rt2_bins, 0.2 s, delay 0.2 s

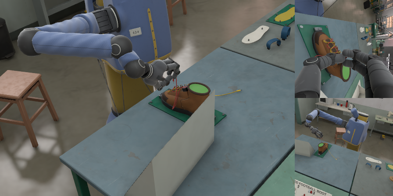R 745 -182 998, -28 76 -59, 8 63 77, 0, tips 0 -8 158, 15 5 159, -15 7 160. Base. Camera 1942 -880 1911, -73 35 -59, 49 87 -9

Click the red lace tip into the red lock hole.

0 130 136 119 130 128 129 255 128 128 128 128 128 128 128 128 128 128 128 128
